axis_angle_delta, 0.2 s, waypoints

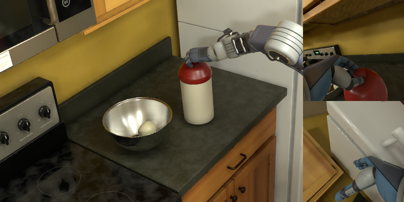R 630 -193 535, 88 45 13, 44 -89 9, 81, tips 13 -10 103, 18 89 104, 3 90 105, -11 90 102. L 847 150 264, 54 -37 -75, -74 -64 -22, 22, tips 13 -21 104, 19 -57 105, 3 -55 106, -10 -51 102. Camera -182 1481 1163, 59 -61 -53, -76 -64 -10

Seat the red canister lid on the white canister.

right position: 0.1 0.0 0.0
left position: -0.1 0.3 0.0; rotation: -0.99 -0.13 0.00 3.2; gripper: 0.7; thumb: 0.2 -2.7 -1.1; index: -0.2 1.4 -0.5; middle: 0.1 1.1 -0.5; ring: 0.0 0.1 0.0
